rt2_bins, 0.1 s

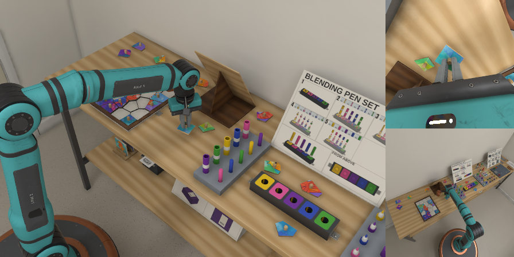R 636 212 66, 0 0 -100, -100 -4 0, 11. Base. Camera 370 -842 1092, 19 69 -69, 96 -27 -1

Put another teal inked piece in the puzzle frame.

0 123 145 128 128 128 124 255 128 128 128
